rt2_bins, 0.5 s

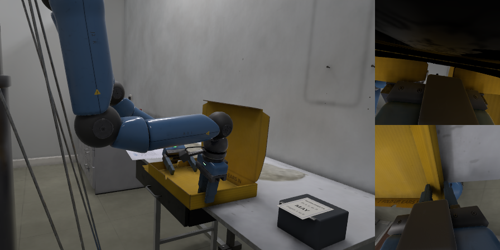R 435 -168 755, 1 21 -98, -1 -98 -21, 31. L 507 109 741, -1 -88 -47, 100 -1 0, 94. Base. Camera -4 -827 1087, 48 86 -15, 88 -48 4

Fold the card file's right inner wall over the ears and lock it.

0 128 128 121 90 129 128 205 128 128 128 128 128 128 1 128 128 128
